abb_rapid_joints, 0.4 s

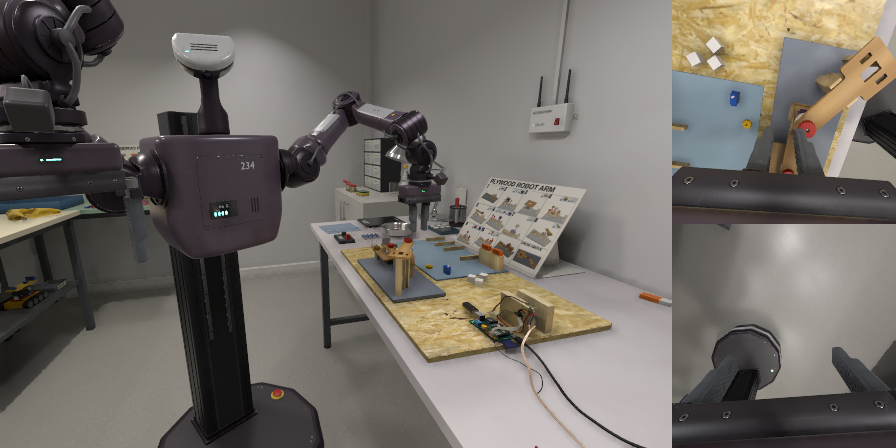R joints -12 139 27 106 -80 48 128, 425 -323 298, 0 0 -100, 0 -100 0, 110. L joints 16 128 -21 121 -69 30 -91, 329 456 176, 0 0 -100, -42 -91 0, 24. Torso joints 590. Base. Camera 847 -339 410, -72 66 -23, 68 73 -3
T_ROB_R: MoveAbsJ [-12.2,139.3,26.7,106.1,-80.4,47.7,127.8], vmax, fine, tool0;
T_ROB_R: g_MoveTo 110.0;
T_ROB_L: MoveAbsJ [16.3,127.6,-20.5,120.5,-69.3,30.1,-91.0], vmax, fine, tool0;
T_ROB_L: g_MoveTo 23.6;
Set_torso [590.5];
Set_base [0.0,0.0,0.0];

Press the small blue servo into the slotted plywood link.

T_ROB_R: MoveAbsJ [-12.2,139.1,26.7,106.3,-80.3,47.4,128.1], vmax, fine, tool0;
T_ROB_L: MoveAbsJ [13.0,124.8,-20.7,114.9,-69.9,28.4,-50.4], vmax, fine, tool0;
Set_torso [592.2];
Set_base [0.0,-0.1,0.0];
